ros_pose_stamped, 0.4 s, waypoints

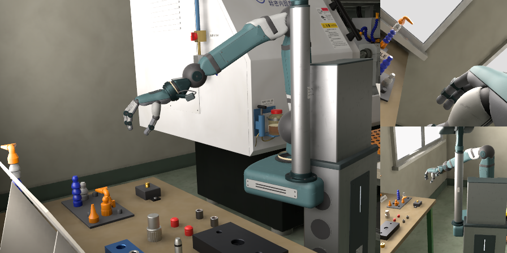R 345 427 170, 23 32 -92, 53 75 39, 36, tips 15 20 125, 21 70 125, 4 72 126. Base. Camera -684 1230 415, 70 -69 -19, -71 -70 -5
pose: {position: {x: 0.3449, y: 0.4275, z: 0.1705}, orientation: {x: 0.295, y: 0.934, z: 0.189, w: 0.063}}
gripper: {position: 0.0360}
thumb: {thumb_x: 0.0152, thumb_y: 0.0200, thumb_z: 0.1246}
index: {index_x: 0.0210, index_y: 0.0704, index_z: 0.1255}
middle: {middle_x: 0.0042, middle_y: 0.0716, middle_z: 0.1255}
base: {forward: 0.0000, left: 0.0000, turn_left: 0.000}

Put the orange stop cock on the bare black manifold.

pose: {position: {x: 0.2905, y: 0.5106, z: 0.1613}, orientation: {x: 0.218, y: 0.957, z: 0.188, w: 0.045}}
gripper: {position: 0.0240}
thumb: {thumb_x: 0.0152, thumb_y: 0.0271, thumb_z: 0.1236}
index: {index_x: 0.0210, index_y: 0.0642, index_z: 0.1245}
middle: {middle_x: 0.0041, middle_y: 0.0674, middle_z: 0.1255}
